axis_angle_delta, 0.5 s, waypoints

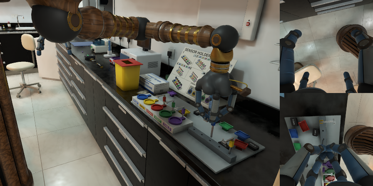R 367 -653 145, 4 -2 -100, -16 99 -3, 6, tips 0 -13 178, 12 -2 177, -1 12 178, -12 2 178. L 508 266 264, 0 0 -100, 0 -100 0, 195, tips 0 110 179, 110 0 179, 0 -110 179, -110 0 179. Base. Camera -336 -696 506, 83 40 -39, 45 -89 4

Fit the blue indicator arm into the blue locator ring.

right position: 5.5 6.0 2.4; rotation: 0.47 0.88 -0.05 1.0; gripper: 0.0; thumb: 0.0 1.1 -0.6; index: -1.4 0.5 -0.8; middle: 0.2 -1.6 -1.0; ring: 1.8 -0.3 -1.1
left position: 0.0 0.0 0.0; rotation: -0.75 -0.66 0.00 0.1
base: 0.0 0.0 0.0
